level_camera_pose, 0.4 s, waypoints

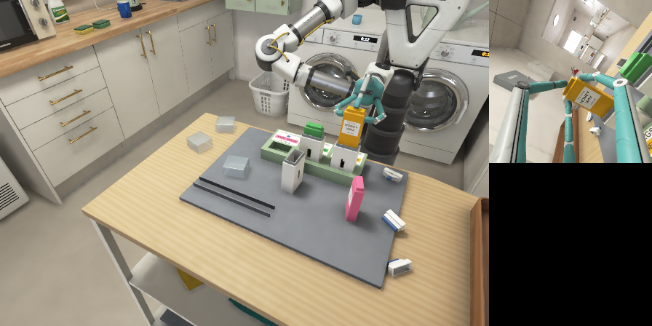R 260 376 641, -50 -9 -86, -3 100 -8, 37, tips 0 -14 196, 28 11 199, -29 11 199. Base. Camera 601, -2 64 77, 100 3 0
R565594410450491414497600492037t500500500i500500500m500500500 B500500500

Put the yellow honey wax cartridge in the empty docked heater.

R565609410450490414496600491022t500502499i467495491m533496491 B500499500
